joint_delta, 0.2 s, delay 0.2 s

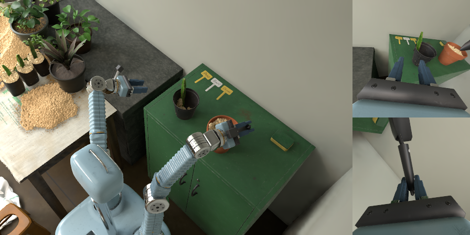R joints 105 -33 68 38 22 58 27, 521 -256 1249, 94 -31 -13, 34 83 44, 20. L joints 89 -36 35 82 74 86 123, 445 264 1085, 84 -39 -38, -37 -92 13, 40. Torso joints 242. Camera -187 -512 2332, 42 37 -83, 71 -71 4

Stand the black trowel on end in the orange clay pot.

R511437502558472501469480 L499500499500500500500500
